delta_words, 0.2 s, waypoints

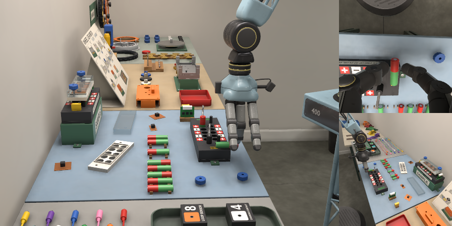R 192 477 1110, 0 100 -5, 4 -5 -100, 22, tips 0 -24 176, 30 123 159, 0 21 178, -30 124 158. Camera 558, 0 35 94, 100 0 0

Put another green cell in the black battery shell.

R down 9 open 1t500500500i500502499m500500500r500501499
